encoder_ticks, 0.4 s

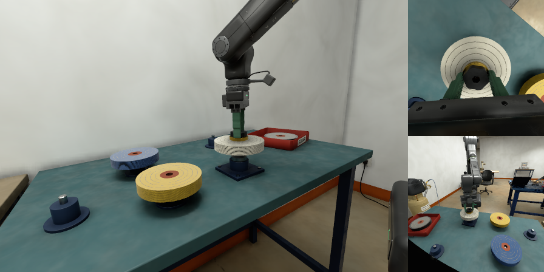R joints -11 32 92 0 56 -12, 515 21 127, -1 0 -100, -39 92 1, 48. Torso joints 443. Camera 201 490 243, 69 -69 -22, -72 -69 -5
1927,2411,3100,2053,2690,1907,48,443

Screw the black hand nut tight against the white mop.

1927,2410,3101,2053,2680,2477,38,443
